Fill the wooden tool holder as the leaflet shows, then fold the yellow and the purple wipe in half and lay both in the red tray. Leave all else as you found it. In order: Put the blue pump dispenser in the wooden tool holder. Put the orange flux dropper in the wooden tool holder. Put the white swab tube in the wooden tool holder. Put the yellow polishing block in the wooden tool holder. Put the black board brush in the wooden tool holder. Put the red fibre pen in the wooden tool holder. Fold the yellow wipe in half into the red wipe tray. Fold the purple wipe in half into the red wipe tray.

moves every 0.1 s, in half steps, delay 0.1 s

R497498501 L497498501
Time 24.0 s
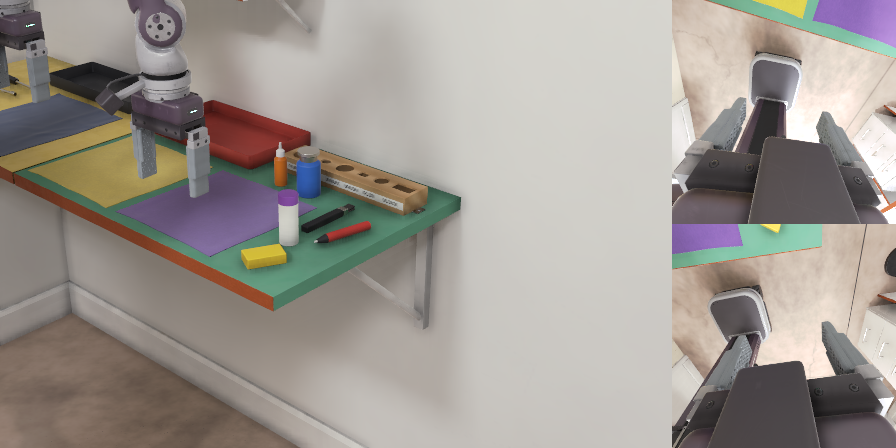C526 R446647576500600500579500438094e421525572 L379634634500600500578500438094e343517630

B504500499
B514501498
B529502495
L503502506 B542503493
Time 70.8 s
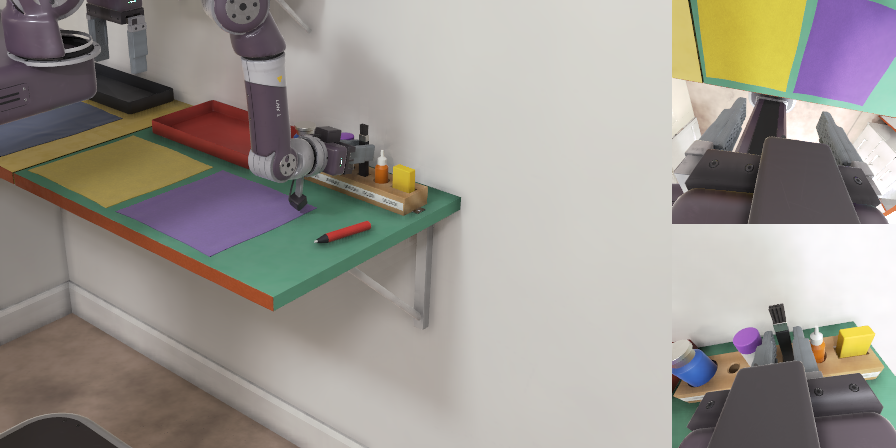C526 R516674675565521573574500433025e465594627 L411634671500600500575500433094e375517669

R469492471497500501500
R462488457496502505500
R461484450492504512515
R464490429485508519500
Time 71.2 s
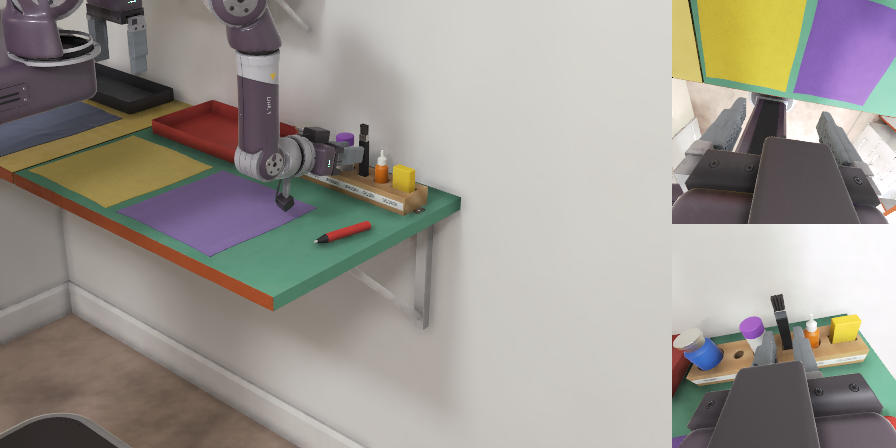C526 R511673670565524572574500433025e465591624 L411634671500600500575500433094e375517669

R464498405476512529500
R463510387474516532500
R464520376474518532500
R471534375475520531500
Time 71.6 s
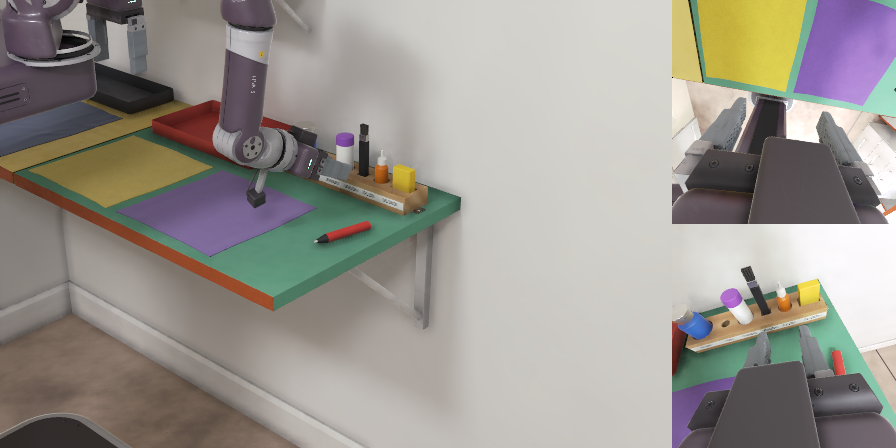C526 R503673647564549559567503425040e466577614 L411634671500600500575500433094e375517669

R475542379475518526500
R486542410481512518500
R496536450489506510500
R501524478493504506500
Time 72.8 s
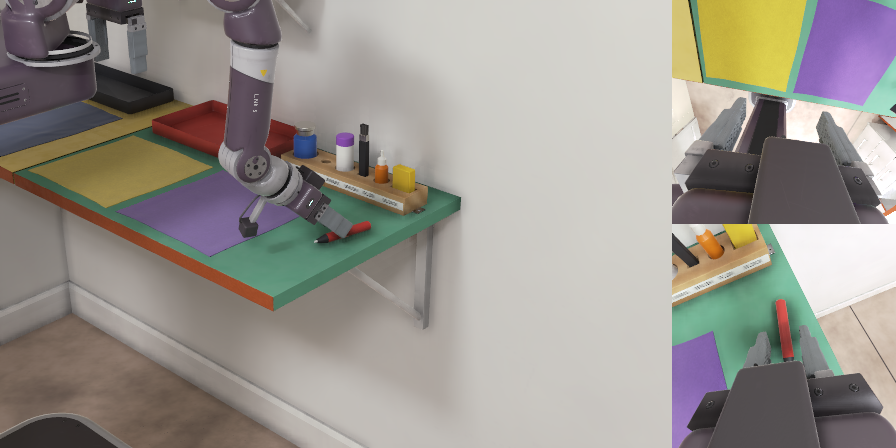C526 R505689627559568543558500419040e468580601 L411634671500600500575500433094e375517669

R509510509
R502504505
R499498502498500499460
R498498499
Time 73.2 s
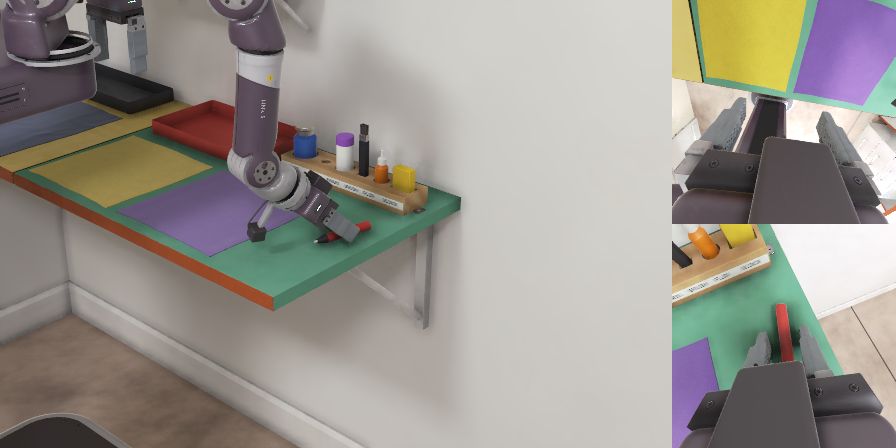C526 R507691629559568543558500419039e469583603 L411634671500600500575500433094e375517669

hold
hold
R498494499
R497474501498498499500
R497450503495492498500
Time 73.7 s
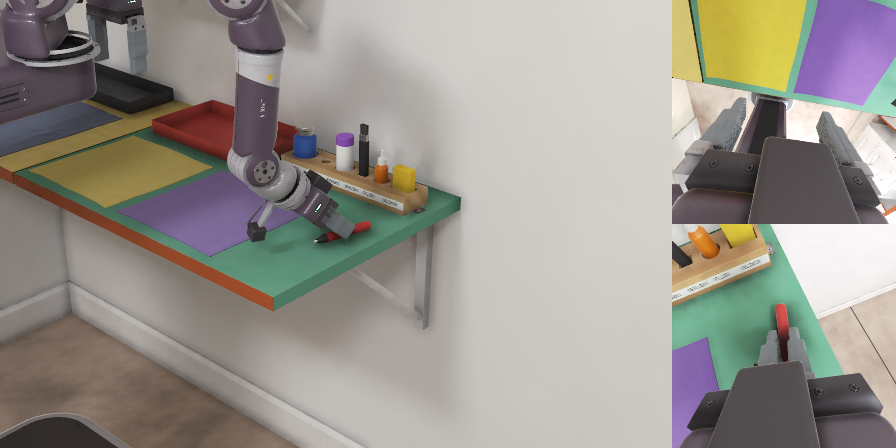C526 R507691629559568542558500419014e469583604 L411634671500600500575500433094e375517669

R493430510484478491500
R490424517474464484500
R487432525470454480500
R485444528467448476500
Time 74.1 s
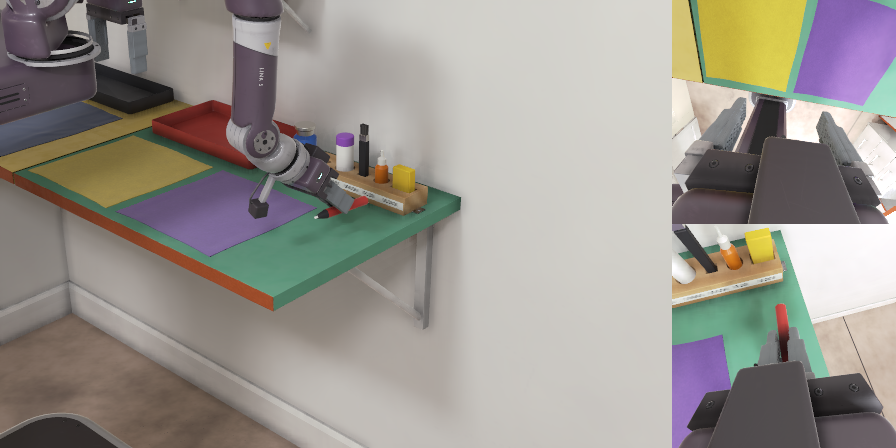C526 R506678631558569543569487428014e467569605 L411634671500600500575500433094e375517669

R486456531467446476500
R485464533467446476500
R483470534468446474500
R483474534468444474500
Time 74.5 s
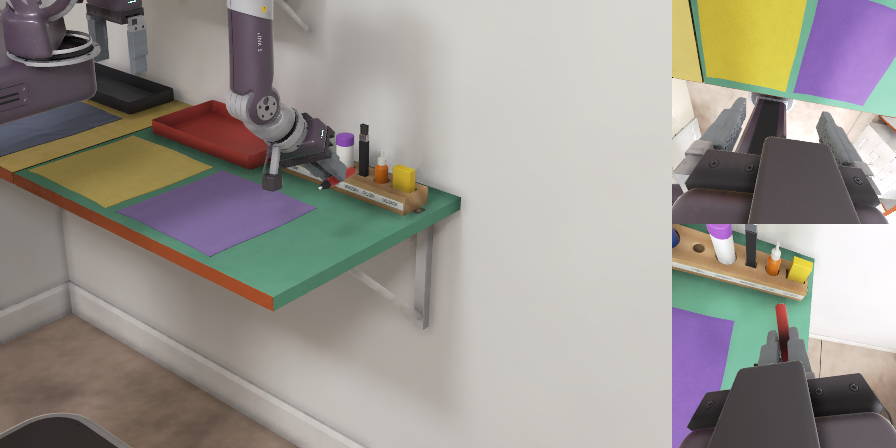C526 R503669637553571547585460465014e463560608 L411634671500600500575500433094e375517669

R484478535470446473500
R484480535470446473500
R484482536470446473500
R484484536472446474500
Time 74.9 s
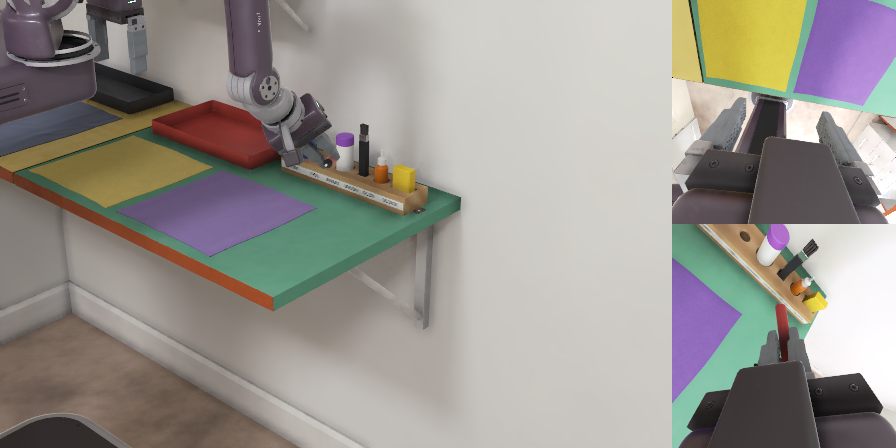C526 R500664644547572551579440511014e460555612 L411634671500600500575500433094e375517669

R483488538473446472500
R485490539474446471500
R487490538475444469500
R487492538474444471500
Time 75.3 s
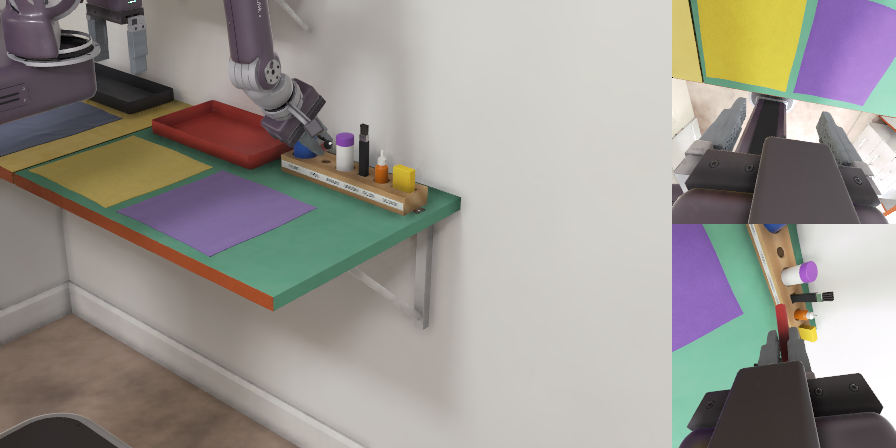C526 R497662652541574554553433551014e457553616 L411634671500600500575500433094e375517669

R487494538476446470500
R489496539476446470500
R489498539477446468500
R488500541477446468500
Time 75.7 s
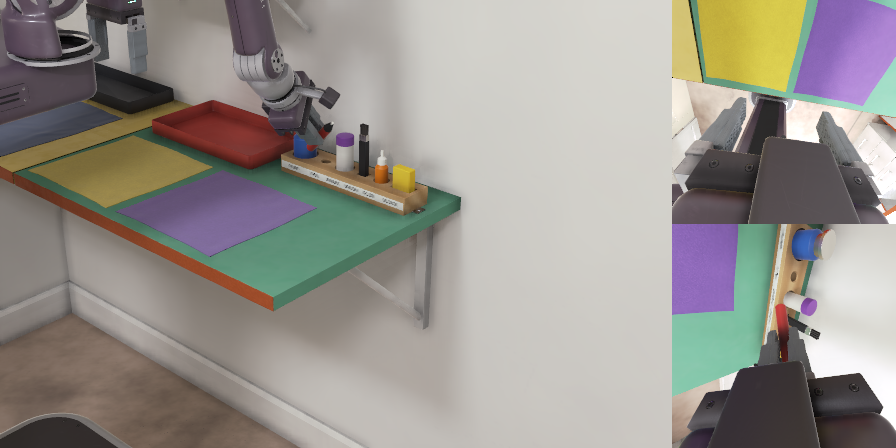C526 R495661660536575556511437577014e454552621 L411634671500600500575500433094e375517669

R492500542477448468500
R495502541478446466500
R496504544479446464500
R496508542481448465500
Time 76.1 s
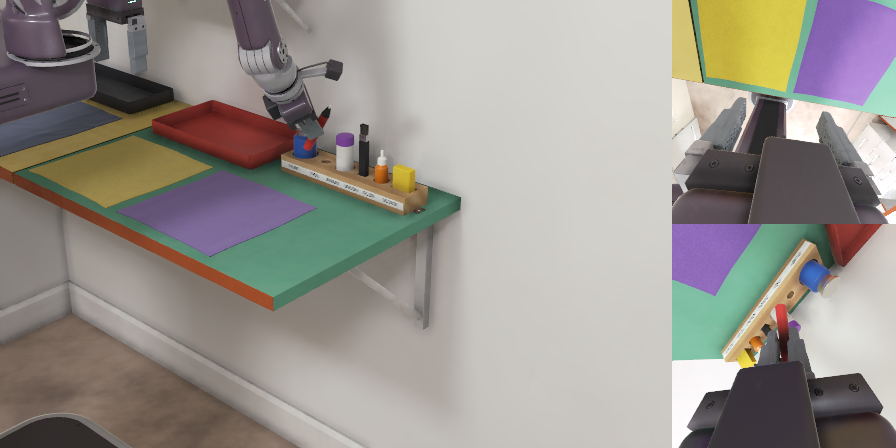C526 R494662669532576557464454581014e452554625 L411634671500600500575500433094e375517669

R501510547481448465500
R507514547482448463500
R514520552484452462500
R520522553487458466500
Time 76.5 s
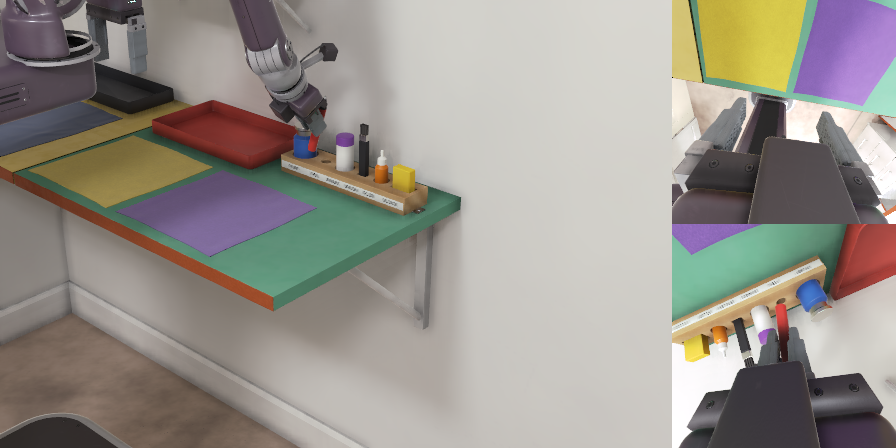C526 R494665679529576558426479564014e451559630 L411634671500600500575500433094e375517669

R520518544492472474500
R515512529497484483500
R507504514500492491500
R500498504502498496500
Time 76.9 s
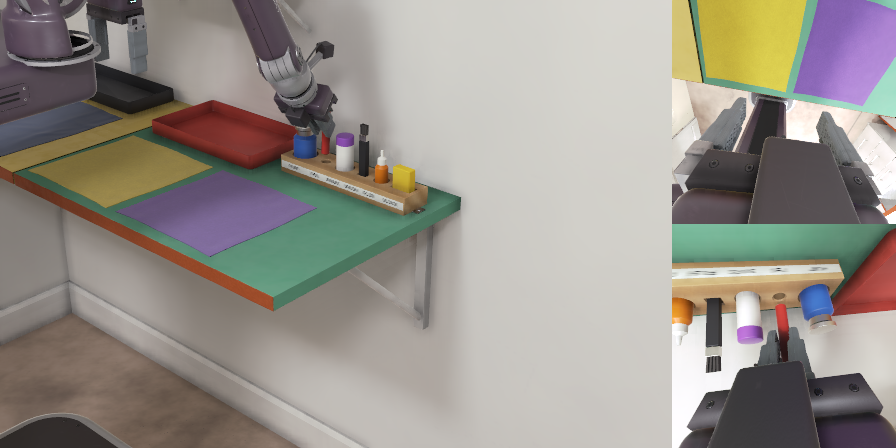C526 R498670689530574560411499546014e451567634 L411634671500600500575500433094e375517669

R498498499
hold
hold
R496502498
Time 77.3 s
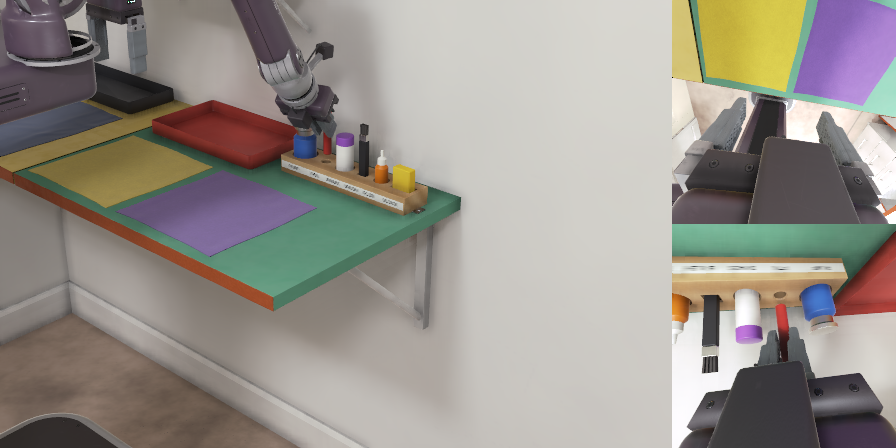C526 R499670689531573561411500545014e451568634 L411634671500600500575500433094e375517669

R496506500
R496508500
R494510499
R495510498
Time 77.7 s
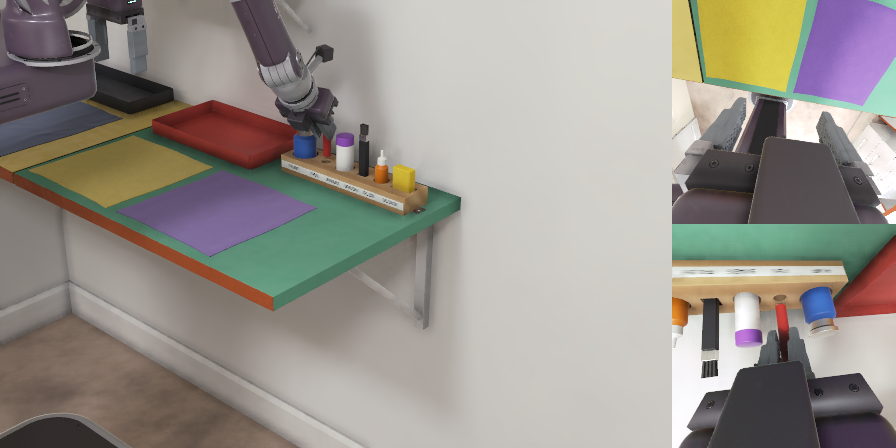C526 R499671689531573561411500545014e451569635 L411634671500600500575500433094e375517669

R496510498
R498508499
R497508501
R497508501
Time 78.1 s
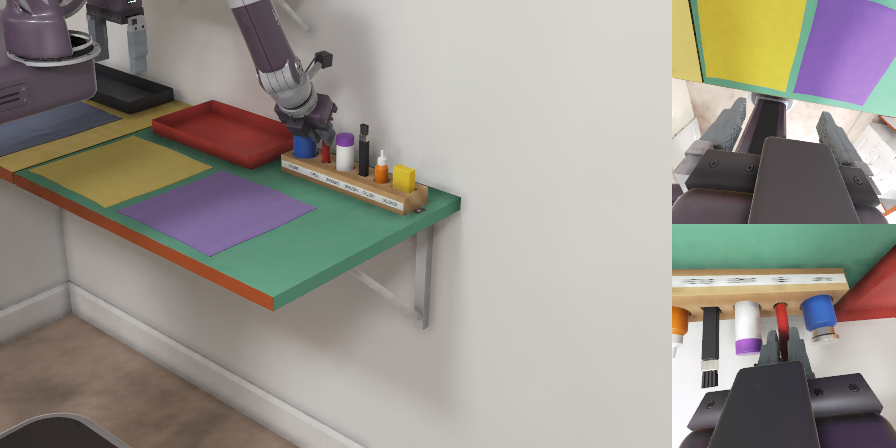C526 R498674689531573561411500545014e451572635 L411634671500600500575500433094e375517669

R498510499
R498510499
R498508499
R496508500
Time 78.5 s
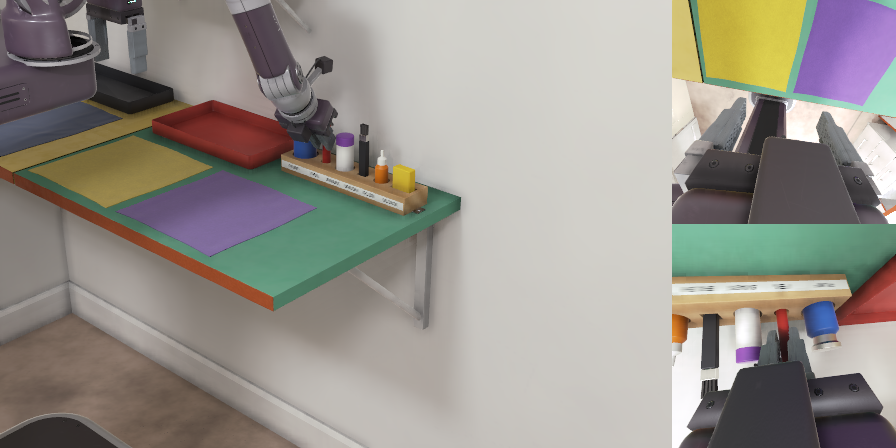C526 R498677689531573561411500545014e452574635 L411634671500600500575500433094e375517669

R497508501
R497508501
R498510499
R498510499
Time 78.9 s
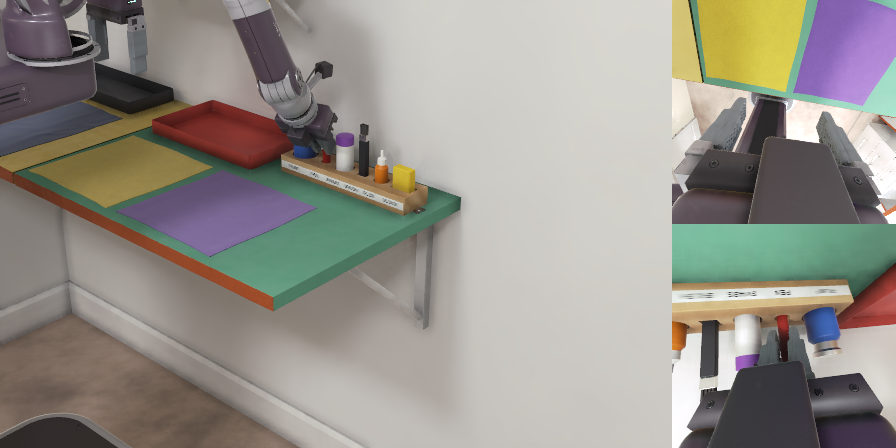C526 R498679689531573561411500545014e452576635 L411634671500600500575500433094e375517669

R498506499
hold
hold
hold
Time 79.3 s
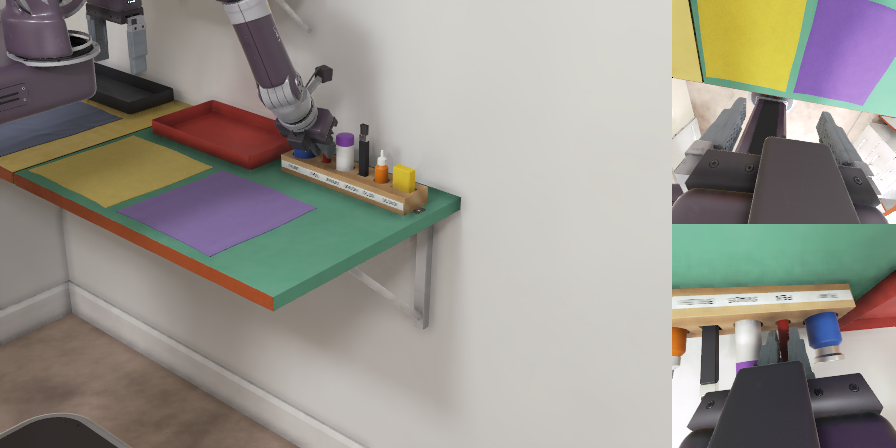C526 R498680689531573561411500545014e452578635 L411634671500600500575500433094e375517669

R496502500499500502510
hold
hold
hold
R494488493 L493500506500504500500
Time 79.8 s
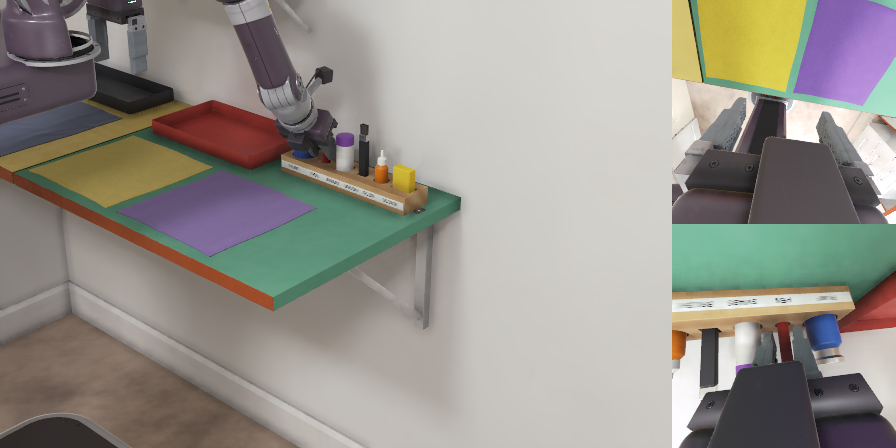C526 R498681689530573561411499545024e452578635 L411634671500600500575500433094e375517669

R488472479 L485504518501514498500
R477458468499504502500 L477512531501524498476
R468454464499512506500 L470522541501536498500
R459460470500522515500 L466534551500548500500
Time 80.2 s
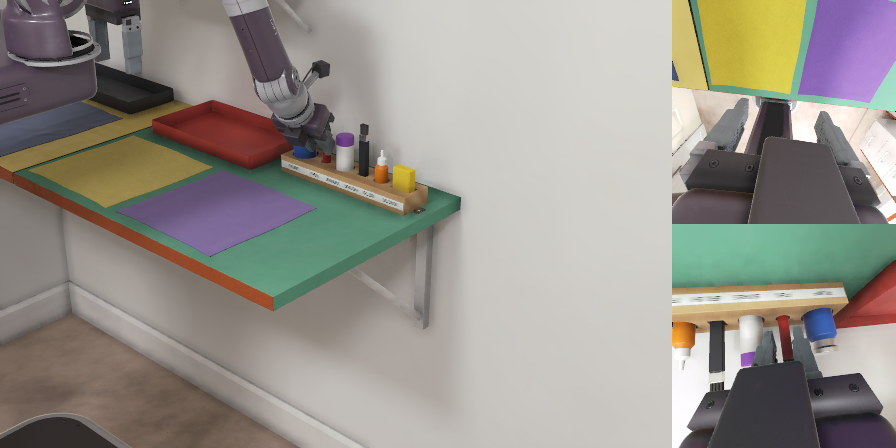C526 R496676685531573561411499546024e451572633 L409635675500600500568500427073e375517671

R448476483501536527500 L461546557499554502500
R442490493500544533540 L459556561499556502500
R439498499499542532540 L460558559499552502500
R436502500498538528540 L463556553502548501500
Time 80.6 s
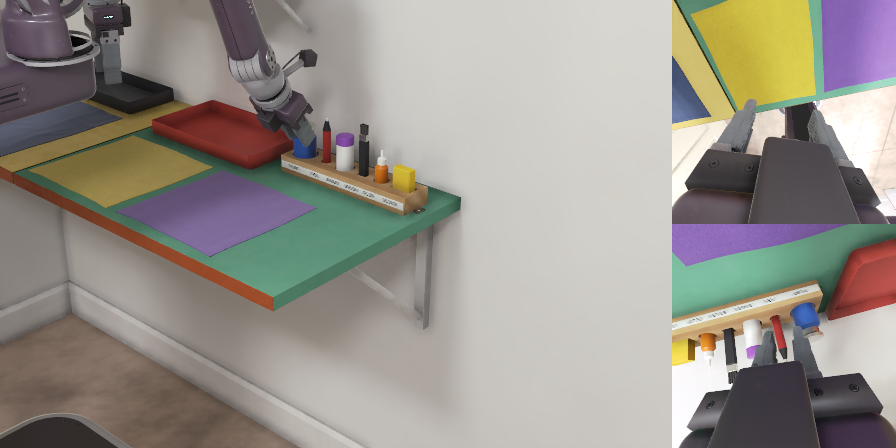C526 R486670681532578553426486566024e444563633 L402645686500600499536499407070e379522681

R436504500497536525540 L468552547502544501500
R439504499497534525540 L470550543500542500500
R440506502496532523540 L470550541500540500500
R437508503495532522518e477488527 L472550542501540498500e509526528
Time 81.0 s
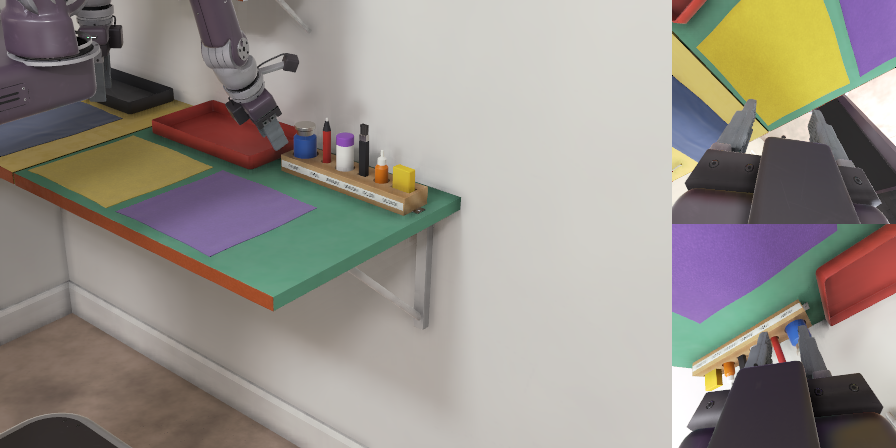C526 R474671681529585544450475583052e437559636 L395656697498600498504498400070e383531691

R437508504495532522500e480488530 L473550540501538498500
R437510503495532522500 L474552539501538498500
R439510503496530524500 L477552540502540496500
R439512503496530524500 L480550539502540496500
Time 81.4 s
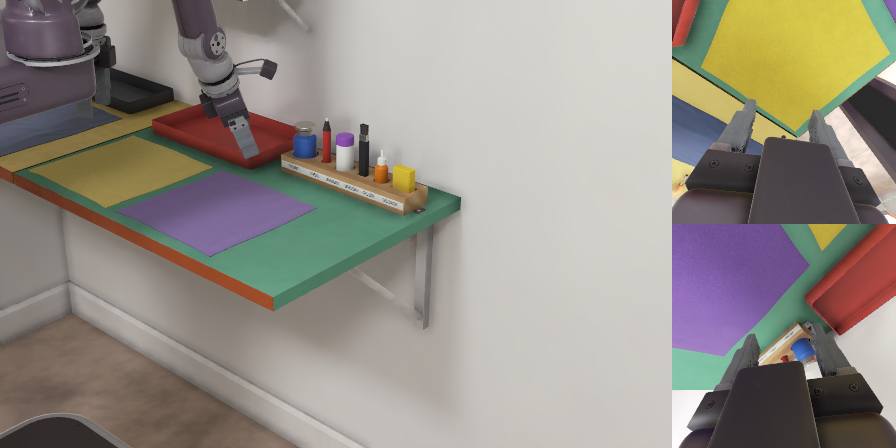C526 R461673681525591534476472593070e431556641 L389668705498600499475498403070e384541702

R440510502494530524500 L480546535503540497500
R440510502492530523500 L482546531503538497500
R439510503492530523500 L485546528503538497500
R441512504490532522500 L487544525503534499500
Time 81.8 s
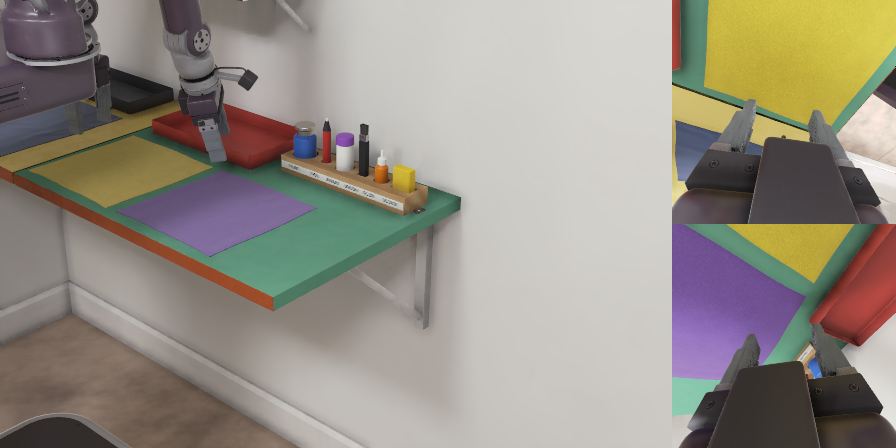C526 R449676681516596525502475597070e428556646 L385679713501600500448500414070e379552709

R443512505488532521500 L489538519502526501500
R443514505485532518500 L492528512499516502500
R444514503484532515500e475514526 L498512505e532512536
R446514502485534513500
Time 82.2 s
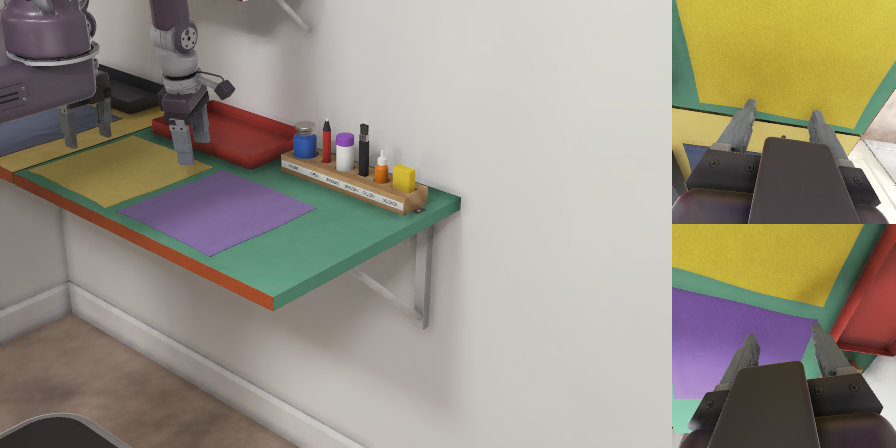C526 R438678682507599515525484595070e426555657 L382687717500600500433500426070e377561712

R451514502487536509500 L499498497502500501500
R449516501490536508500 Le521500521
R453520503491534505500 Le521500522
R459522503495532502500
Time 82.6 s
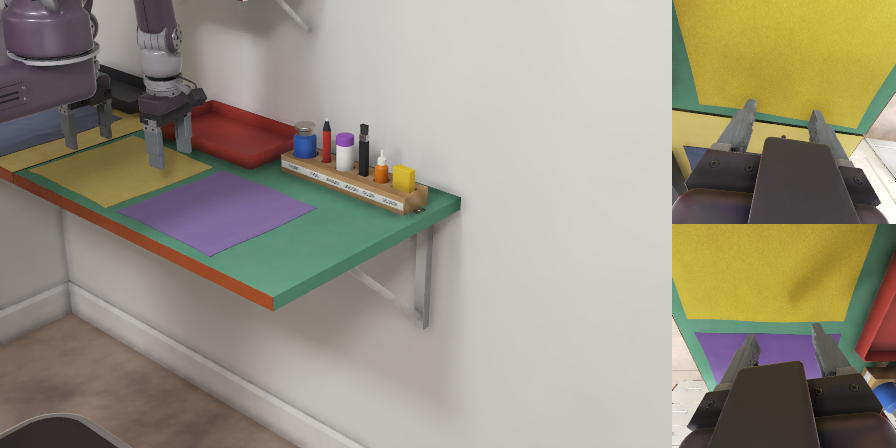C526 R427682682501600503550496587070e419559659 L382688717500600500432500427070e380561715

R470522504497524501500
R479518502500516500500 Le520500524
Le520500524
R496500498502502501500 Le520500524
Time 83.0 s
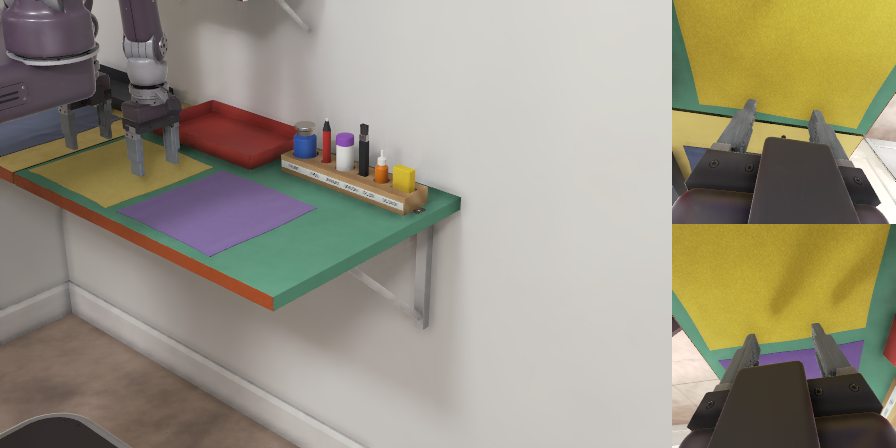C526 R420687683500600499567500575070e415564662 L382688717500600500432500427070e380561715

hold
hold
hold
hold
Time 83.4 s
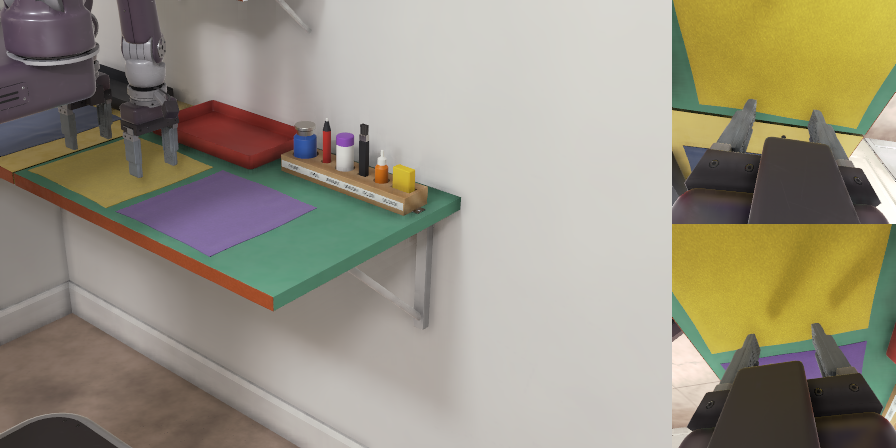C526 R419688683500600500568500573070e415564662 L382688717500600500432500427070e380561715

hold
R502498496 L499498497
hold
L499498497
hold
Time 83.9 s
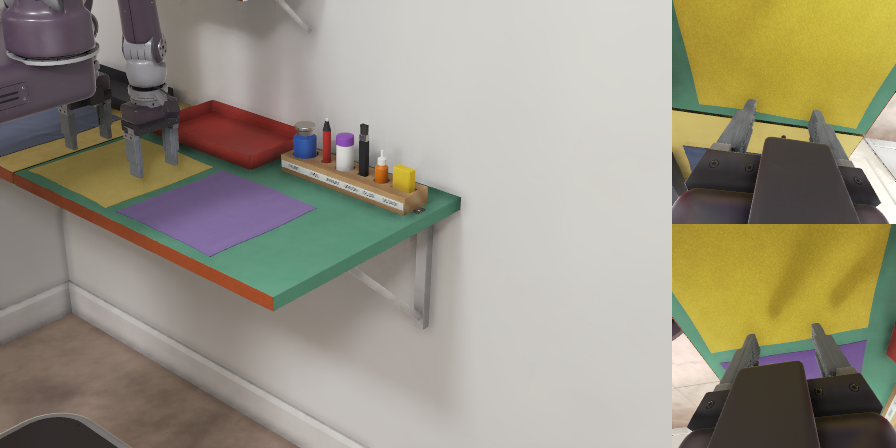C526 R419688683500600500568500573070e415564662 L382688717500600500432500427070e380561715

hold
R498506499 L501504498
R496518498 L504518495
R496528498 L506528496
R498528499 L505528498
R498524499 L503522499
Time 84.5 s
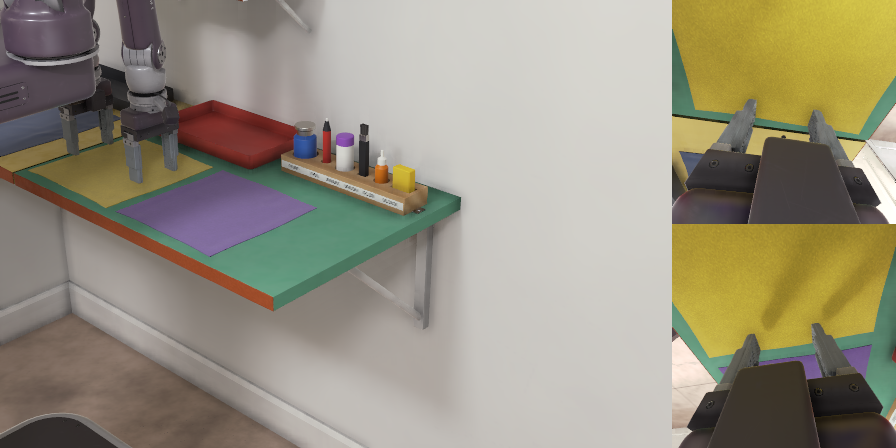C526 R419691683500600500568500573070e415567663 L383691717500600500432500427070e382564715

R498516499 L499514497
R499510497 L499508497
hold
R499506497
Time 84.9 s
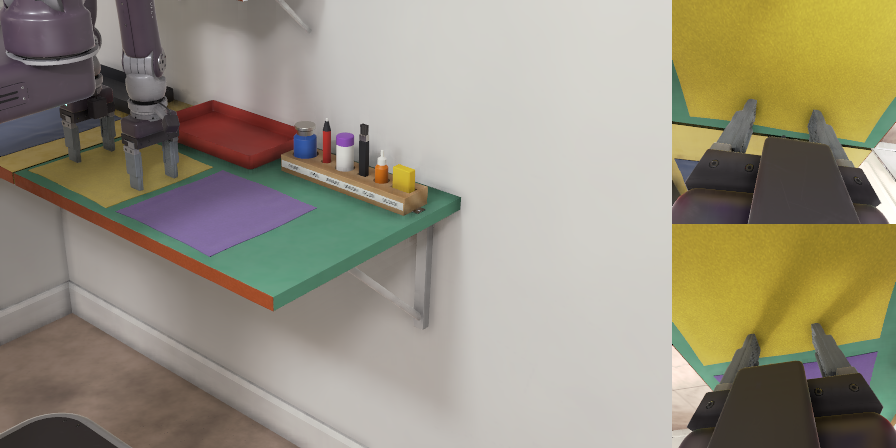C526 R419694683500600500568500573070e415570664 L384694717500600500432500427070e382567715

R499504497 L499504497
hold
hold
R499502497500500500489 L499502497500500500488
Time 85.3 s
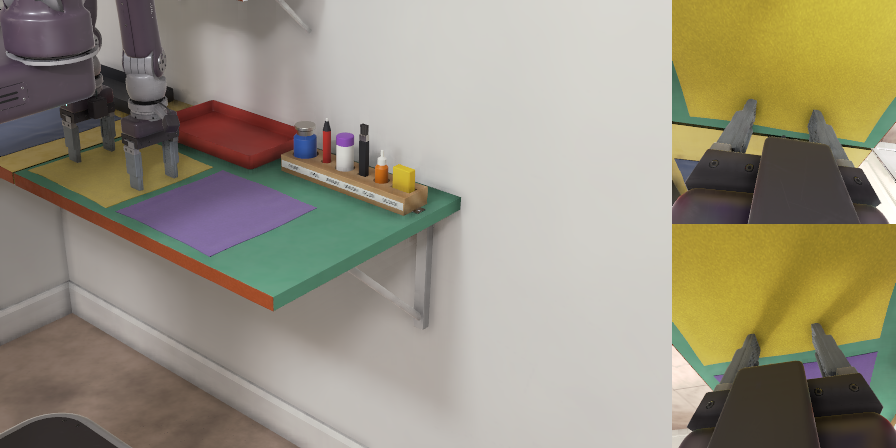C526 R419694683500600500568500573070e415570664 L384694717500600500432500427070e382567715

R500502496500500500490 L500502496500500500490
R500502496500498500490 L500502496498500499490
R502502495500500500490 L502502496498500499490
R502502495500500500490 L501502494500500500490
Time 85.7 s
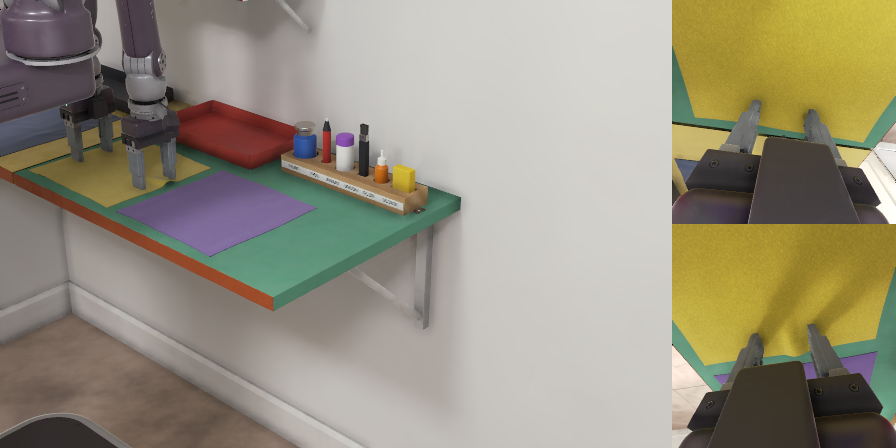C526 R419694683500600500568500574050e415570664 L384694717500600500432500427050e382567715

R503502493500500500490 L501502494500500500490
R503502493500500500490 L502502495500500500490
R503502493500500500490 L502502495500500500490
R502502495500500500490 L502502495500500500490
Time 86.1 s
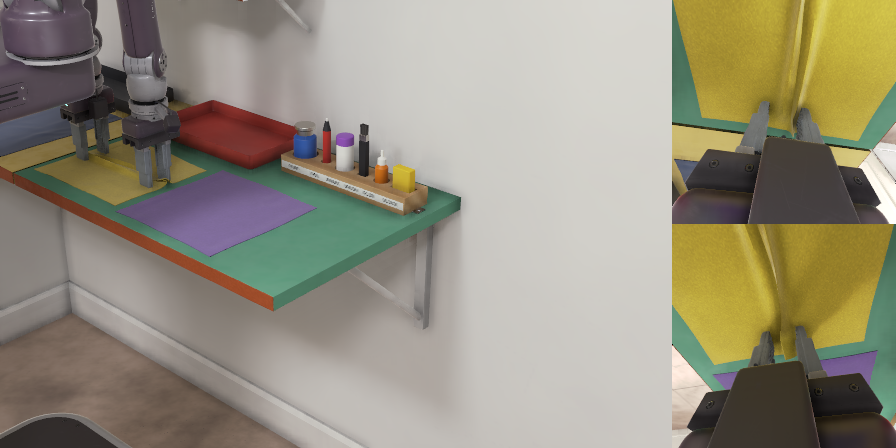C526 R419694683500600500568500573031e415570664 L384694716500600500432500426038e383567715

R502502495500500500490 L502502496498500499490
R501502492500500500490 L502502496498500499490
R501502492500500500490 L502502496500500500490
R501502494499500502494 L500502496500500500491
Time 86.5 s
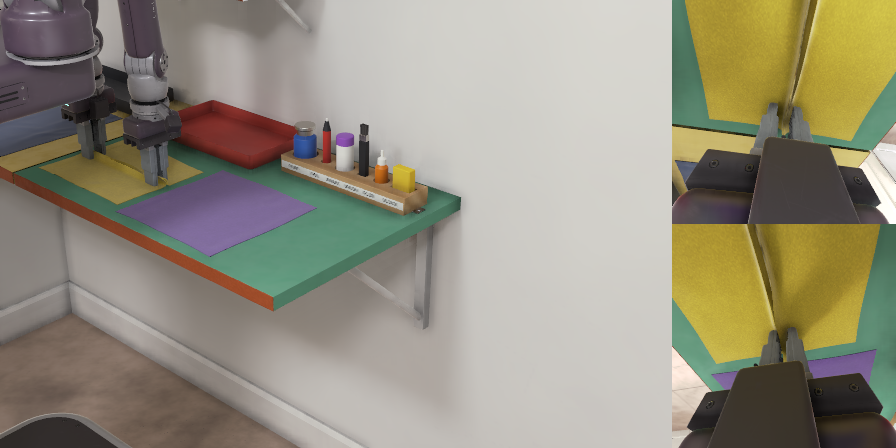C526 R420694683500600501568499573011e416570664 L385694716500600500432500426019e383567714

R501502494497500501495 L500502496500500500494
L500502496500500500495
hold
hold
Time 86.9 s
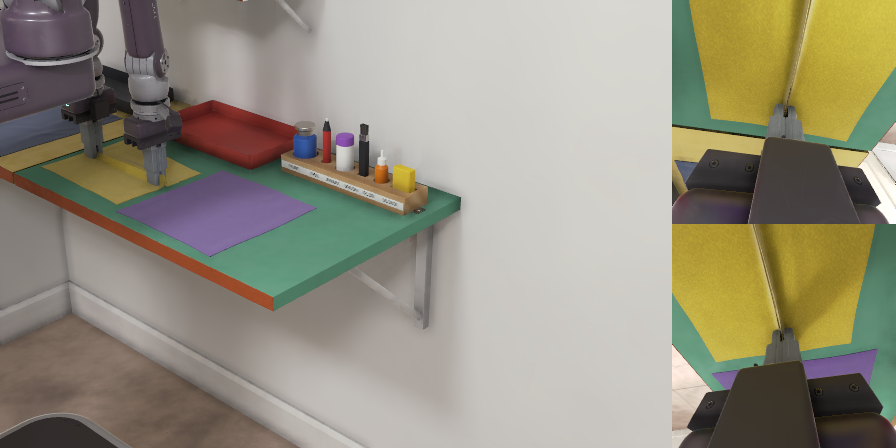C526 R420694683500600500568500573003e416570664 L385694716500600500432500426004e383567714

hold
R500478496501500498500 L503478499
R502454496503500499500 L504452500502500496500
R505438502510502498500 L505436502506500492500
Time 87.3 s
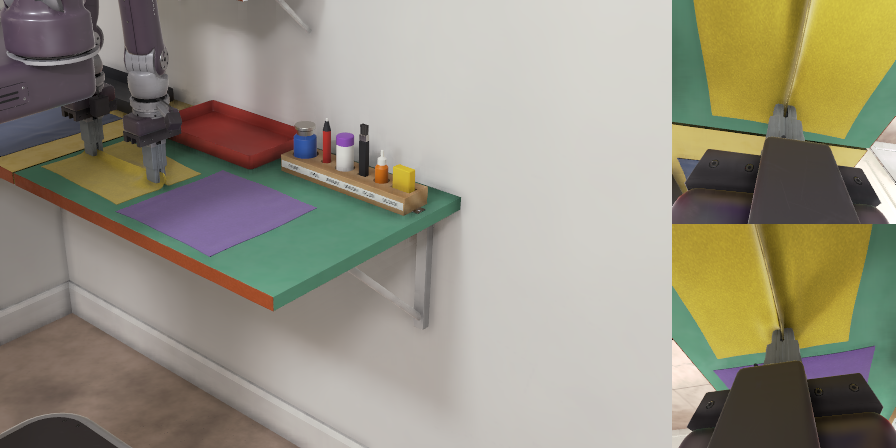C526 R420693682500600500568500573003e416568663 L385693716500600500432500426004e383566713

R509434504515502496500 L507434503511500490500
R513434510522504495500 L516434509516498483500
R519438515527506493500e495450452 L522438514521498479500
R527444519531508490500e498462446 L528444517523498478500
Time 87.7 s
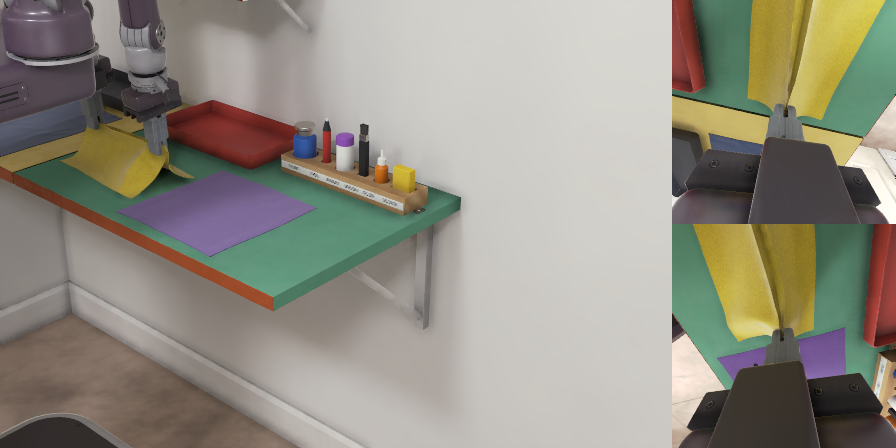C526 R422678684503599514569488571003e415556658 L388677718510599510434514426004e380553710

R531446523534508489500 L531448518526498477500
R537454525535508485500 L538452524529500474500
R541462525532506482500 L541458525529500474500
R547466528530506476500 L543466526529500474500
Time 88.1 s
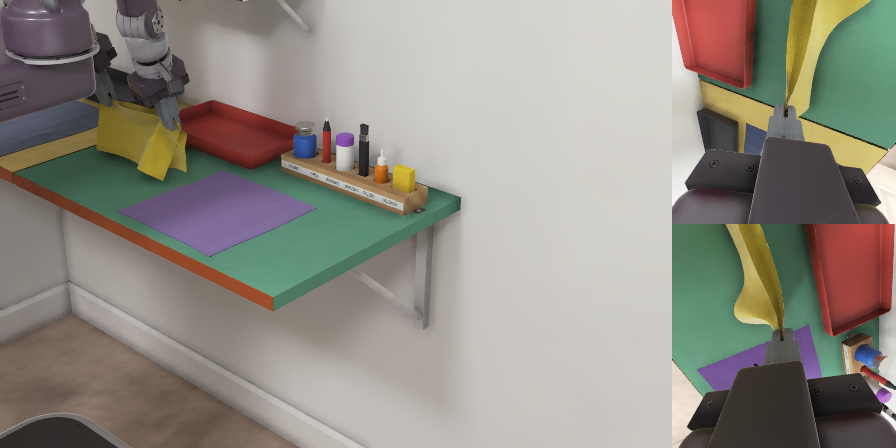C526 R429667690513592537571465561003e415549648 L395667722527592529439539431004e378545705

R547472528528506473500 L542474528529500476500
R549478528525504469500 L544478529529500474500
R547484528523502469500 L542482528527500475500
R547488528520502465500 L542486528529502476500
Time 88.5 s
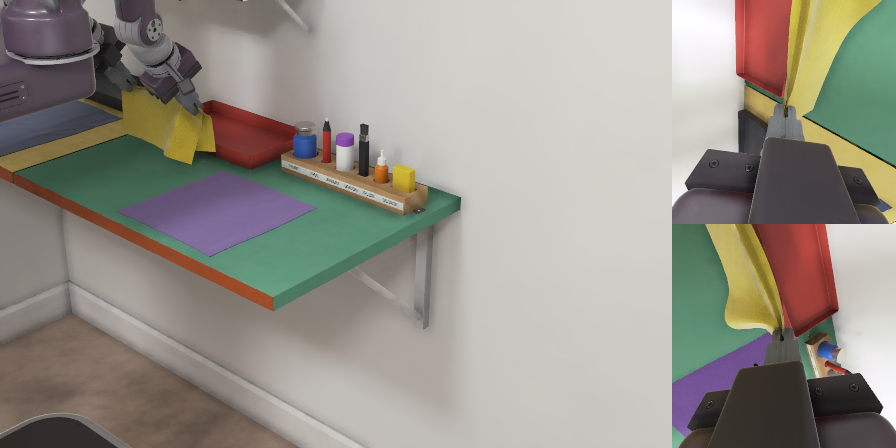C526 R439662696530579554564441550003e416549647 L404662728543578546449563442003e379547701

R543490526519502463500 L539490526529500476500
R538492524517502462500 L535492525526500477500
R533494524517500462500 L533492524526500477500
R530494522514500465500 L525494522525500478500
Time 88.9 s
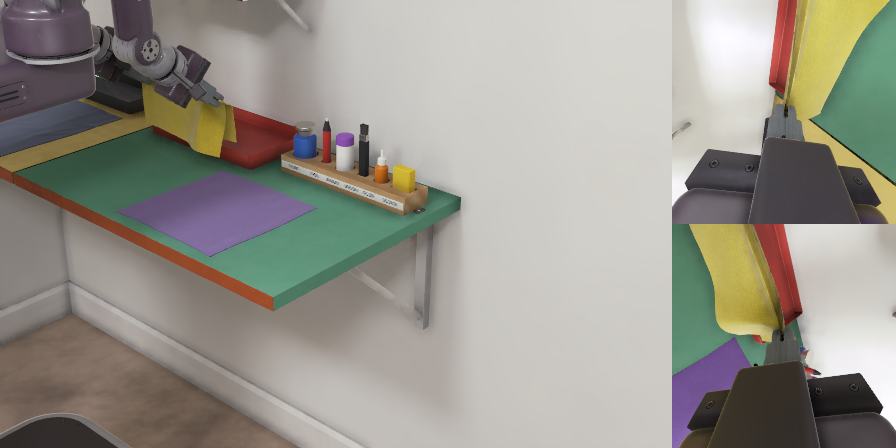C526 R447660702547563562549423541003e415557650 L412660734553562558459579454003e383556701

R527494519513500466500 L522494519524498480500
R520494514511500474500 L518496515517498486500
R513496510509502484500 L512496512511500490500
hold
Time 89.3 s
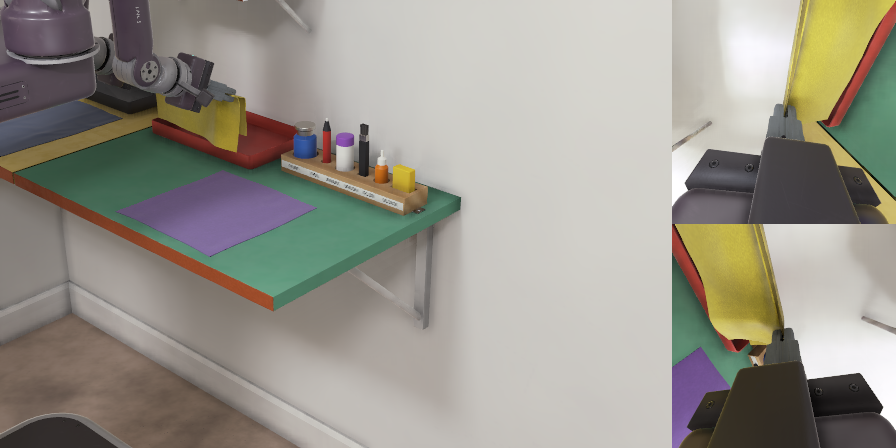C526 R453659707559543568529410532003e415566653 L418659739560543567471590468003e385565700

R500500500
L498500499
hold
hold
